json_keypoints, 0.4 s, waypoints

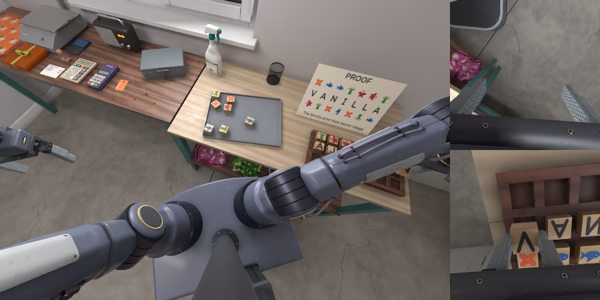R 38 -777 71, 0 0 -100, 59 81 0, 36. L 288 411 295, 0 0 -100, 0 100 0, 110. Base. Head -14 66. Camera 28 -16 709, 40 -10 -91, -25 -97 0
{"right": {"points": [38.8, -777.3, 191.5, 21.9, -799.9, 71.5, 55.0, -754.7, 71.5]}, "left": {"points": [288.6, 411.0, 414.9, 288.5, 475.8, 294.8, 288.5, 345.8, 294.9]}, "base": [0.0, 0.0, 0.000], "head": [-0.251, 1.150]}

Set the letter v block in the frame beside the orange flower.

{"right": {"points": [38.6, -776.9, 171.2, 23.9, -796.6, 51.2, 52.6, -756.7, 51.2]}, "left": {"points": [288.5, 411.3, 414.8, 288.4, 476.0, 294.7, 288.4, 346.0, 294.9]}}
